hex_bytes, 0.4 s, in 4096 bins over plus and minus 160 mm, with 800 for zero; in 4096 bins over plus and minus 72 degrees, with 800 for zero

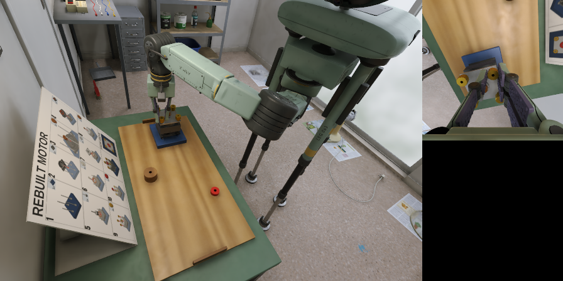R -108 502 620, 0 100 0, -99 0 -17, 19. Base. Camera 646, 10 69 71, 99 -14 0

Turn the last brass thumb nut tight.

80C8038078097FFD4BE4A800800800
